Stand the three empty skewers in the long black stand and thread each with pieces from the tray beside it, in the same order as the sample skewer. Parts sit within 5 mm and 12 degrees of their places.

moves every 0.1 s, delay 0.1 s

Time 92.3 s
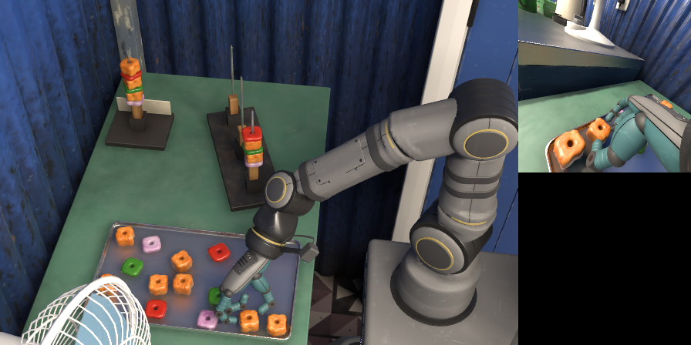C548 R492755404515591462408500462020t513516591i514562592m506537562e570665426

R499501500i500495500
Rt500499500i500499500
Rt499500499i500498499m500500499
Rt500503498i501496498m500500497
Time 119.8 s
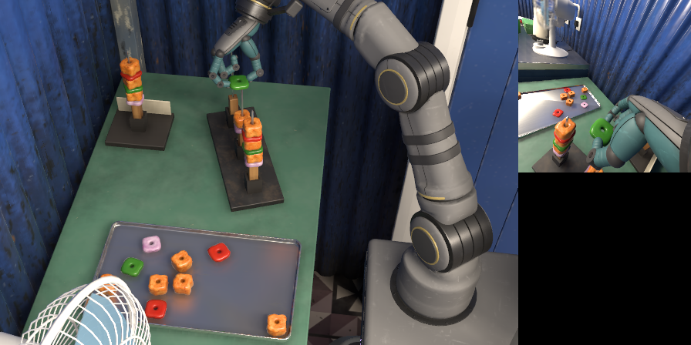C548 R488705491516591463407500462017t514518591i514558592m506537553e552677462

Ri500496499
Rt500501499i500497499m500500501
Rm500500502
Rm500500503
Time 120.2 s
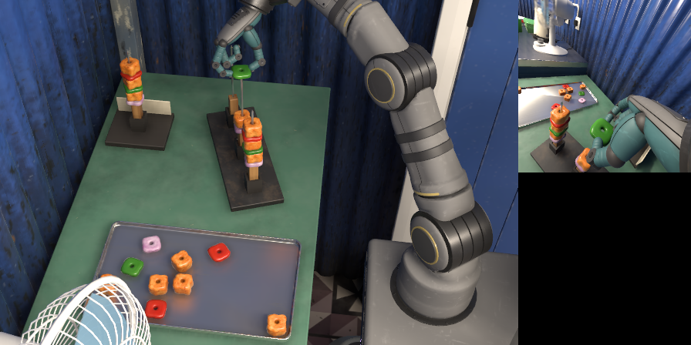C548 R488705496516591463408500461018t514518591i514559592m506537553e550681466

hold
R499502500
R499505501
R499510501
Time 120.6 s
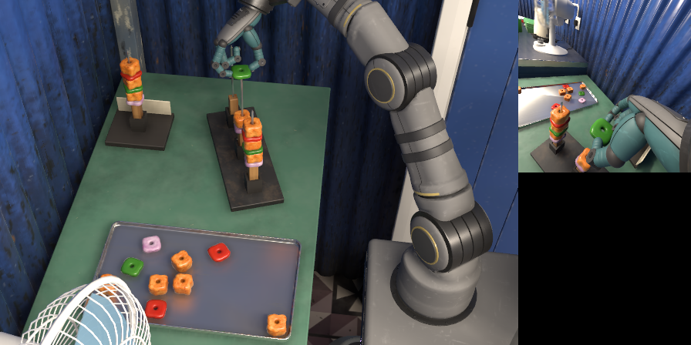C548 R488706496516591463408500461018t514518591i514559592m506537556e550681466

R499515501
R499522500
R500529500
R500539500
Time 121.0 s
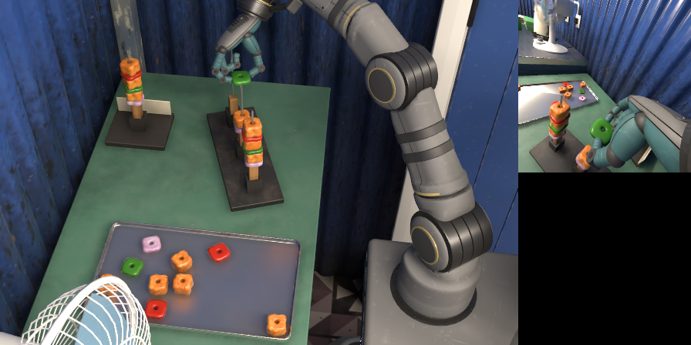C548 R488711497516591463408500461018t514518591i514559592m506537556e551680466

R500545500
R500544500
R500537500i500498499m500500501
R500524500t500501500i500499500
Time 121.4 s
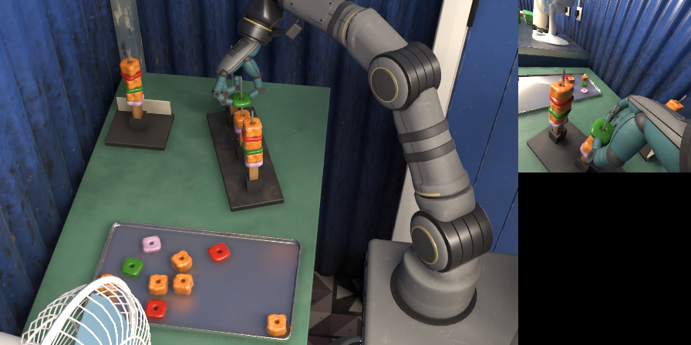C548 R488725497516591462408500461018t514518591i514559592m506537556e551680466

R499513500t500499500i500501500m500500499
R499505500t500498500i500501500m500500499
Rt500497500i500502500
Ri500502500
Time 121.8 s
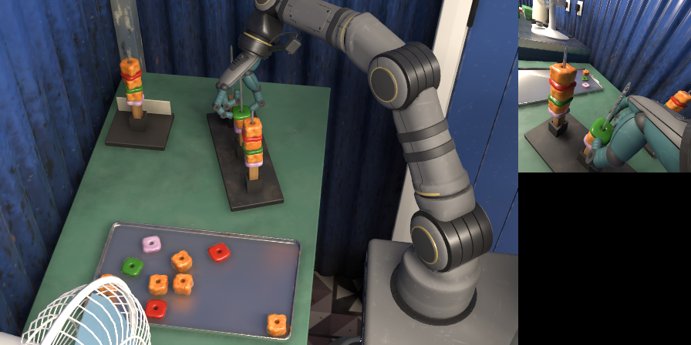C548 R488730497516591463408500461020t514517591i514560592m506537556e551680466

Rt499497500i499503500
Ri499503500m500500501
Rt499500500m500500503
R500491500m500499504
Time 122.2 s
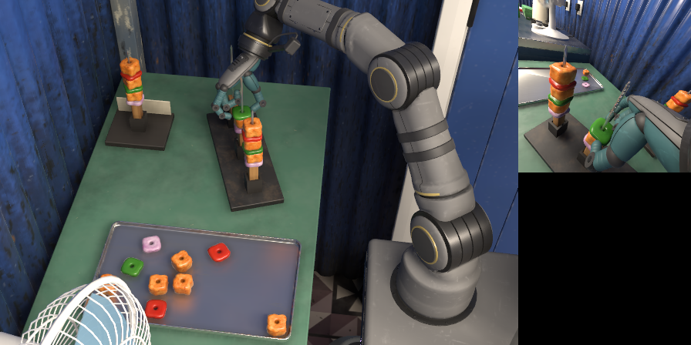C548 R488730497516591463408500461025t514513591i513563592m506537556e551680466

R500475500m500500504
R500457500m500500503
R499442500m500500502
R497439494m500500502
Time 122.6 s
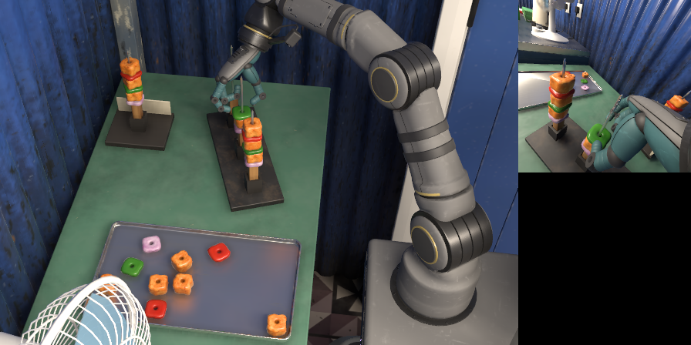C548 R488724497516591463408500461024t513514591i513564592m506537561e551680465

R492444484500498500500
R486463469500497500500
R479489455500495500500
R476513447499494500500
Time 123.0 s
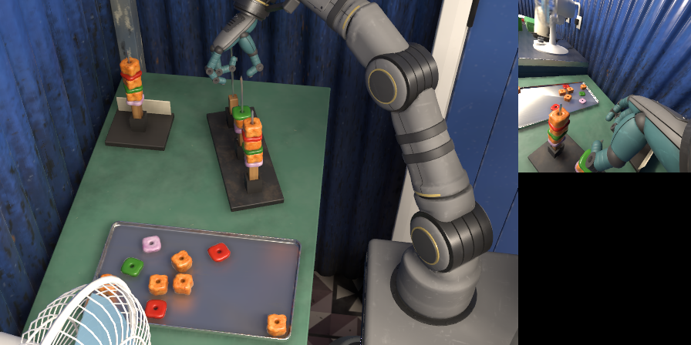C548 R486706493516592463408500460024t513514591i513564592m506537562e550679464

R475528444499494500500
R475536445499494500500
R475539446500494500500
R476541448500494500500
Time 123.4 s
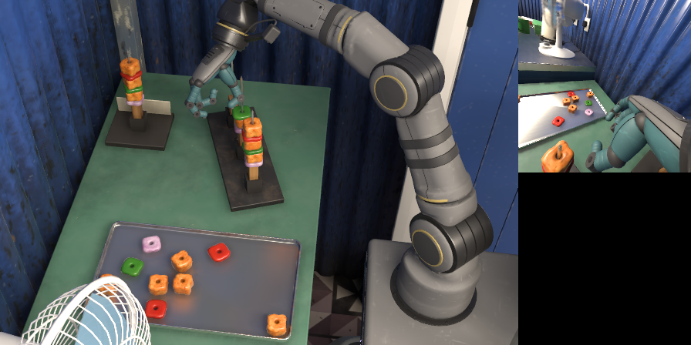C548 R477714473519591464412500453024t513514591i513564592m506537562e550674455

R476541448500494500500
R476541448500494500500
R476541447500494501500
R476542448500494501500
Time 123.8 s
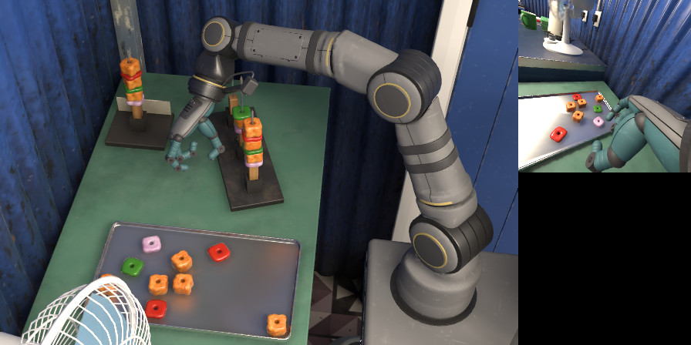C548 R469727455522591465415500447024t513514591i513564592m506537562e547674451

R477544449500494501500
R480544456500494500500
R485542467500495500500
R491532479500496500500
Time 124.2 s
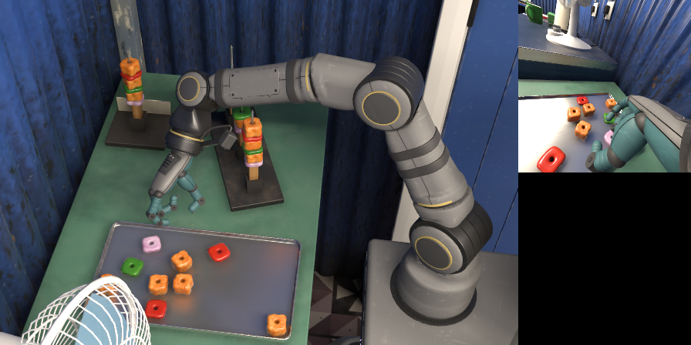C548 R462742439525591467419500441024t513514591i513564592m506537562e541677451

R495519490
hold
hold
R500500500
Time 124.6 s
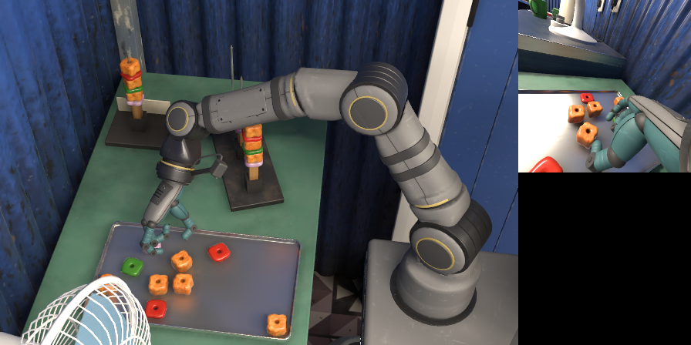C548 R460749435525591468421500439024t513514591i513564592m506537562e538679451

hold
R501501500
R505506496
R508513492
R509517491
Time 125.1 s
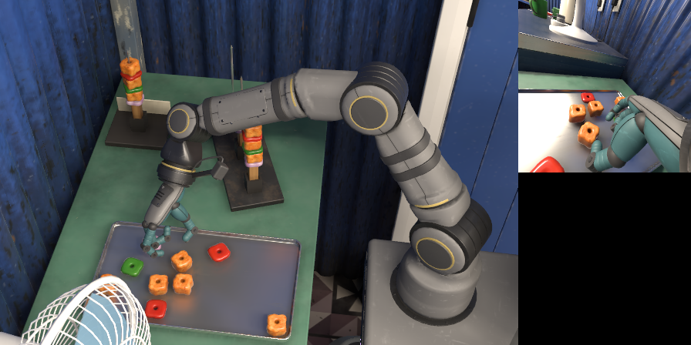C548 R461750434525591467421500439024t513514591i513564592m506537562e539679451

R506517493501500501500t500503499i500497499
R503512496t501505499i501495499
R501508498i501495500
R500504500500500500500i501495500
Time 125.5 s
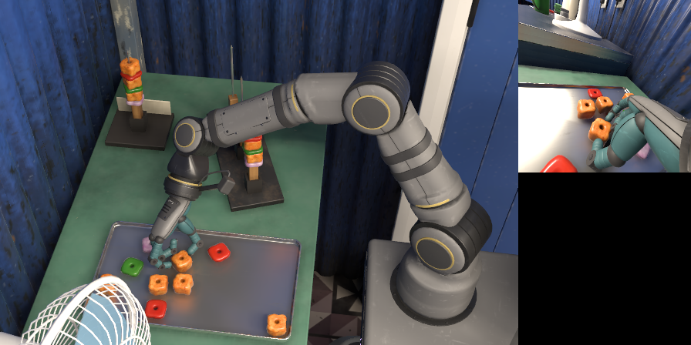C548 R463755432525592468421500439019t514517590i514561591m506537562e539678451

Ri500495500
Rt500502500i500495500
Rt500499500i500499500
Rt500502500i501498499m500500498
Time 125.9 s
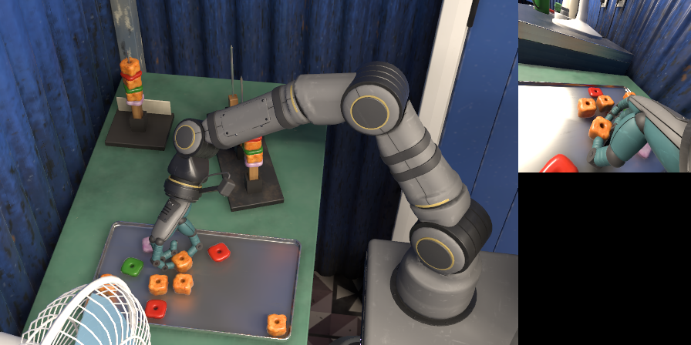C548 R463756432525591468421500439016t514518590i514557592m506537562e539679451

Rt500503499m500500497
R501492502t500505499i501495498
R502479504500501500500m500500497
R505465513500503500500
R510456526500505500500t500504499m500500497
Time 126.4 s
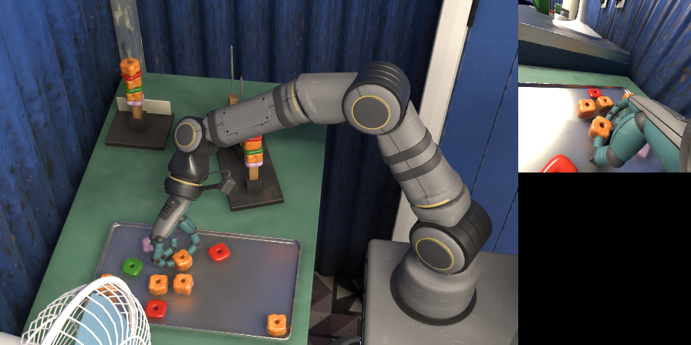C548 R463753432525591468421500439014t514520590i515557591m506537559e540678451

R514454538500507500500
R517455545500509500500m500500497
R519457548499510500500
R520458549499510500500
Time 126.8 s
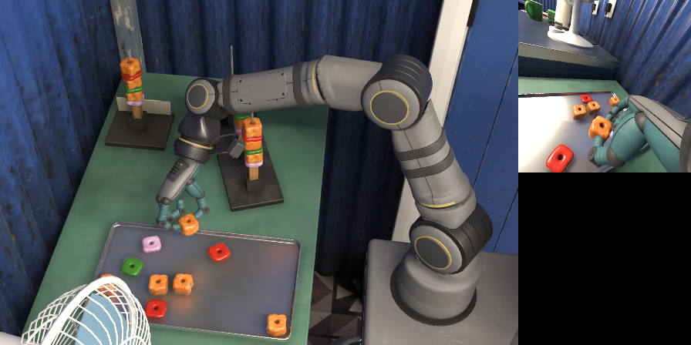C548 R467739443522592467416500445014t514520591i515557591m506537556e547673449

R520459549500510499500i500494498m500500498
R519459549500510499500
R519459549500510499500
R519459550500510500500
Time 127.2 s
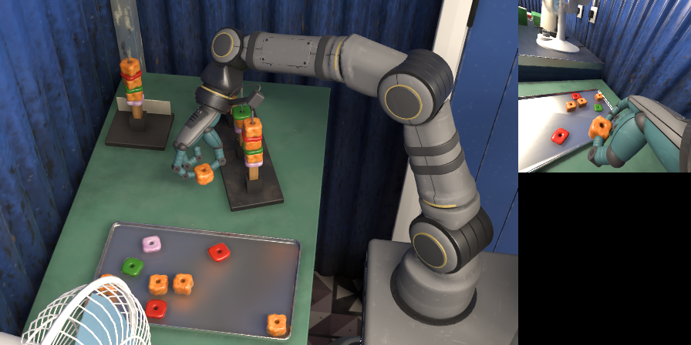C548 R473725459518592464411500455014t514520591i514557591m506537554e552671449

R520460550500510500500
R520461550500510500500
R521464551500510500500
R521468554500510499500
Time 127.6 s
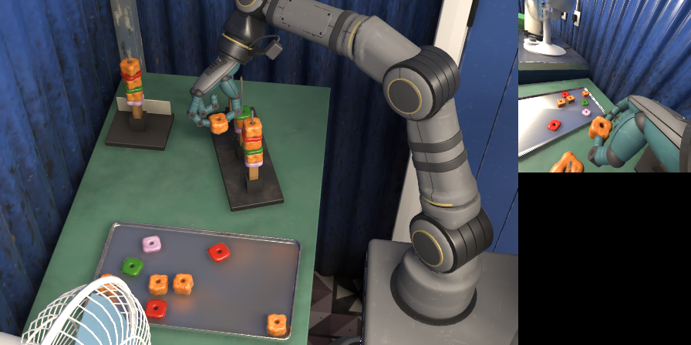C548 R480712475513592462406500466014t514520591i514557591m506537553e554671452

R520476552500510499500
R518487546500508499500
R514495534500506500500
hold
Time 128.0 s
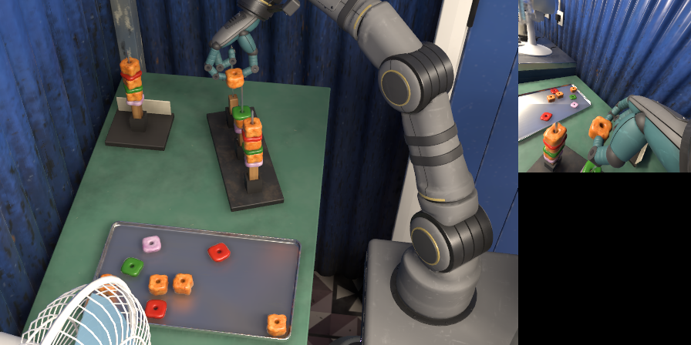C548 R487703494509591461403500478014t514520591i514557591m506537553e554676461

R503500508
hold
hold
hold
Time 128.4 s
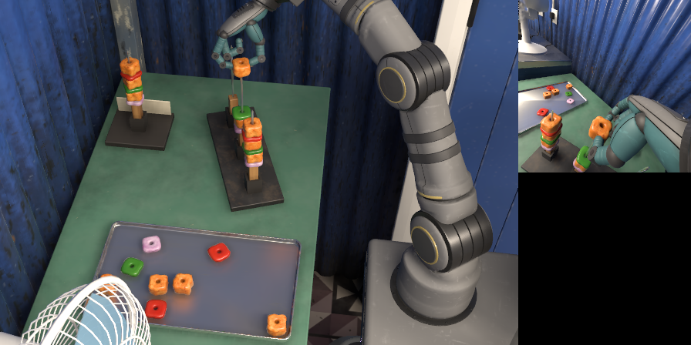C548 R488703497508592461402500480014t514520591i514557591m506537553e554676462

R499503500
R499507501
R499513501
R499520501
R499532500
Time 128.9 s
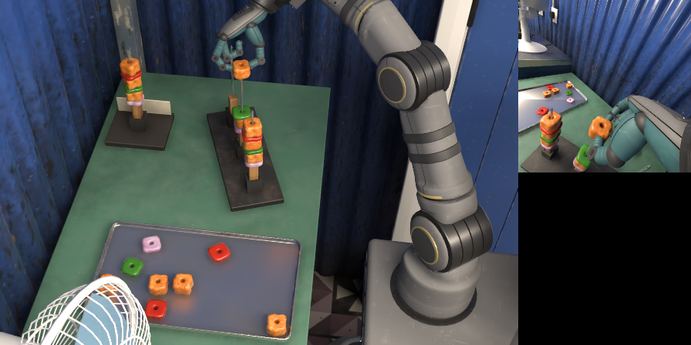C548 R488705498508592461402500480014t514520591i514557591m506537553e554676462

R499544500
R500548500
R500545500t500503498i501496499m500501500
R500532500500500500500t500501500i500499500m500501500
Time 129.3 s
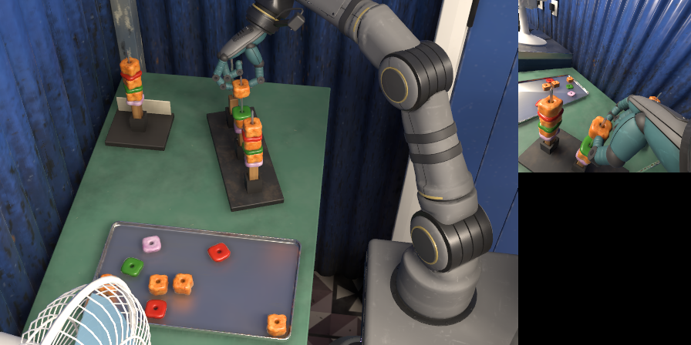C548 R488717498508591460402500480014t514520591i514556591m506537553e554676461

R500518500t500499500i500501500m500499500
R500507500t500498500m500499500
Rt500497500i500501500
Rt500497500i500502500
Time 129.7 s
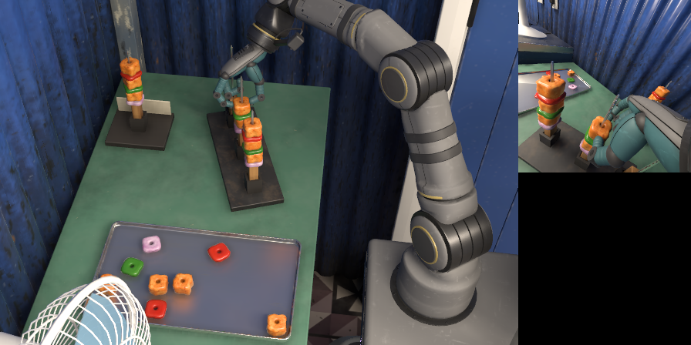C548 R488725498508591460402500480015t514519591i514558592m506537553e554676461

R499500500t499495500i499505499m500500501
Rt499497500m500500505
Rt500499500
R500490500t500497500i500504500m500500505
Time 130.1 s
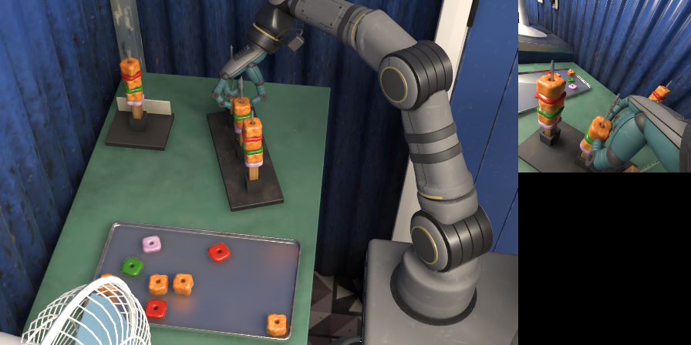C548 R488726498508591460402500480022t513515591i514563591m506536556e554676461

R500474500m500500505
R500454499i500503500
R499440498
R494444487
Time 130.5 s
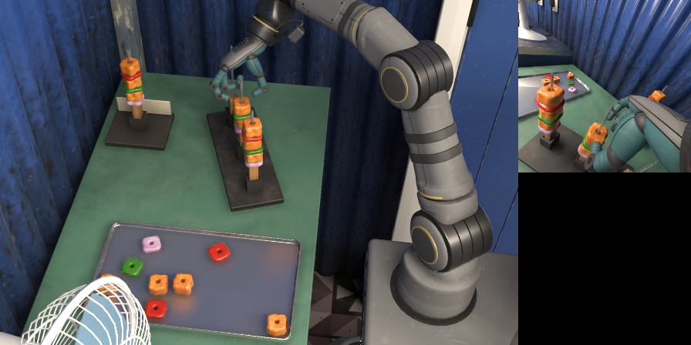C548 R488719498508591460402500480026t514512591i514566591m506536561e554676461

R487463468
R479488450499501500500
R475509439
R474523438500502500500
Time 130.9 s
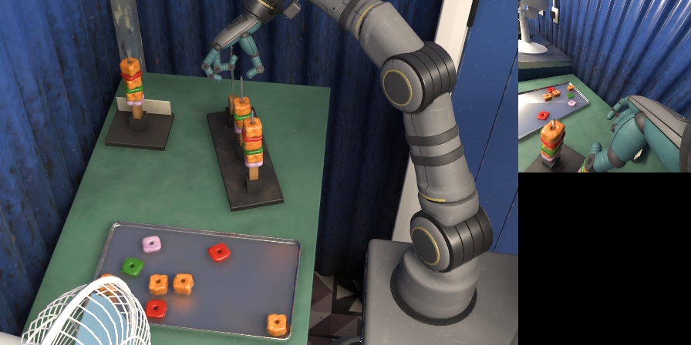C548 R483705487508591460402500480027t514512591i513567591m506536562e556672453

R475530439
R475533440500502500500
R476534440
R475535440500502500500
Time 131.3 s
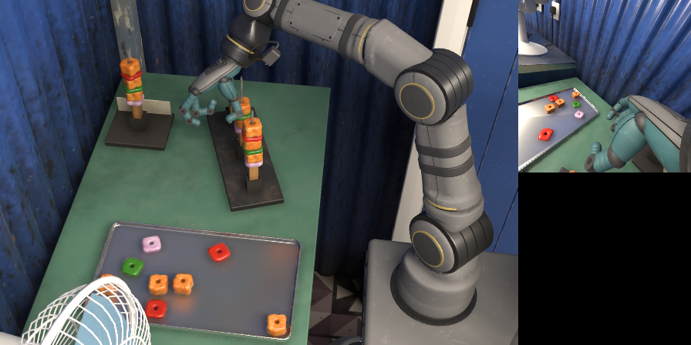C548 R475715466507591460402500482027t513512591i513567591m506537562e558668444

R475535440
R475535440
R475534440500501500500
R476534440500502501500
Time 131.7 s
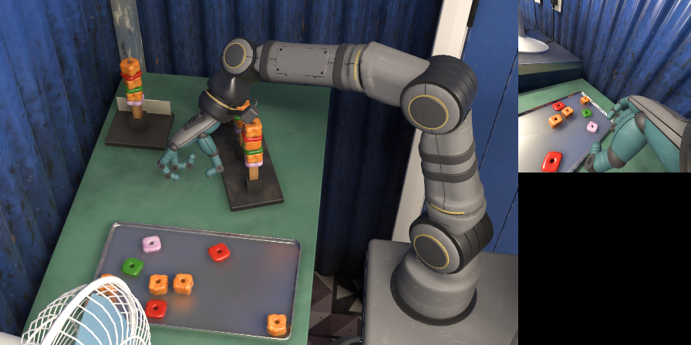C548 R468725449507591460401500483027t513512591i513567591m506537562e558667440

R476534440
R476536441500502501500
R476538442
R479539449500502500500
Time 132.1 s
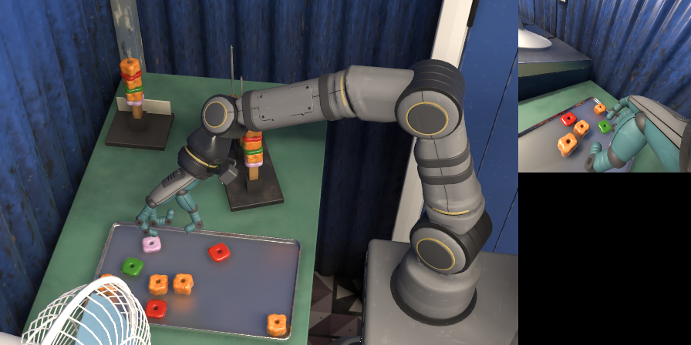C548 R459738426506591460401500485027t513512591i513567591m506537562e552669439

R483539460
R489531474
R494519487
hold
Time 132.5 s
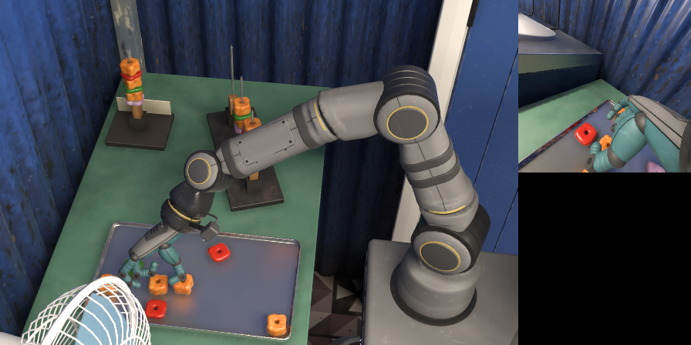C548 R454749414506591460401500486027t513512591i513567591m506537562e546671440

hold
hold
hold
hold
R501506495
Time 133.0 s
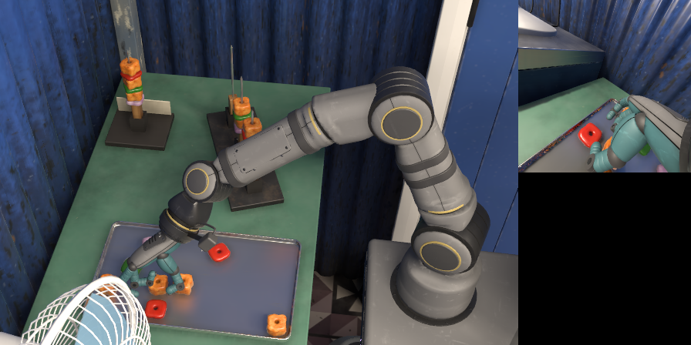C548 R454751413506591460401500486027t513512591i513567591m506537562e545672440

R501513490
R502518488
R501517491t500503499i500497500
R501513496t500506500i500495501
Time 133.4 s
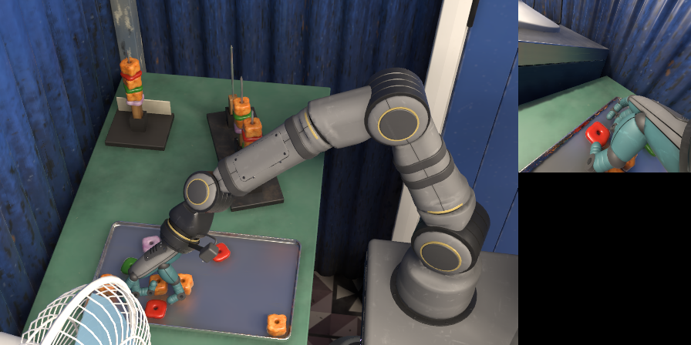C548 R454756409506591460401500486026t513512591i513566591m506537562e543673440

R500508499t500505500
Ri500495500
Ri500495500
Ri501495500
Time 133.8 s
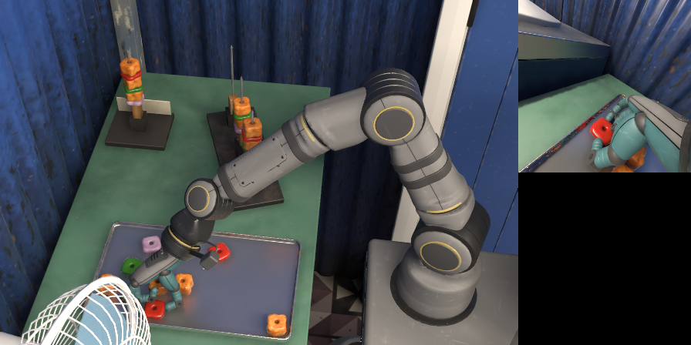C548 R454758409505591460401500487019t514517591i514561591m506537562e542673441

R500502500t499498500i500499500
Rt499501499i500498499m500500498
Rt499502499i500497498m500500497
R502494503t500504500i501495499
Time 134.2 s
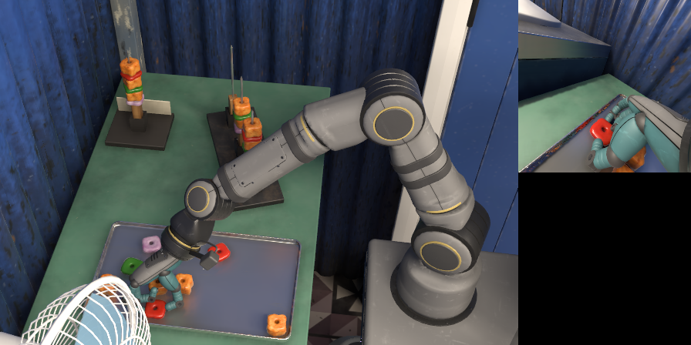C548 R454758409505591460401500487019t514516590i514559591m506537561e542673441

R503479507t500504500m500500497
R507465519500499500500
R513457533500497500500t500502500i500498500m500500497
R518458547500496500500t500501499
